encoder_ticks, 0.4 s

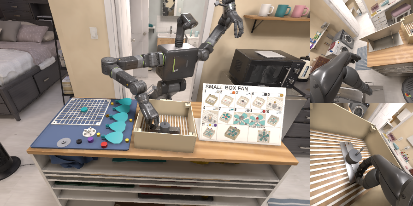R joints 113 81 -114 103 88 -48 7, 484 -400 36, 0 0 -100, 96 28 0, 17, tips 13 30 124, 24 62 125, 7 63 125, -10 41 57, -22 42 51. L joints 17 136 47 105 133 -92 43, 262 239 442, 0 0 -100, -100 0 0, 96, tips 15 12 123, 21 -106 124, 4 -106 125, -13 -107 122, -28 -104 102. Torso joints 272. Base. Camera 1128 -680 640, -76 35 -55, 40 92 3
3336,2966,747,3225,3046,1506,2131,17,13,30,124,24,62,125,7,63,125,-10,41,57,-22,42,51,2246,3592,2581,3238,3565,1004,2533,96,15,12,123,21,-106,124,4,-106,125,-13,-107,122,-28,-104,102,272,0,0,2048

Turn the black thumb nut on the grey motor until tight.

3332,2957,753,3298,2817,1426,2530,2,21,53,116,22,51,122,6,52,120,-10,42,56,-21,41,52,2246,3593,2581,3238,3565,1004,2534,96,15,12,123,21,-106,124,4,-106,125,-13,-107,122,-28,-104,102,272,0,0,2048
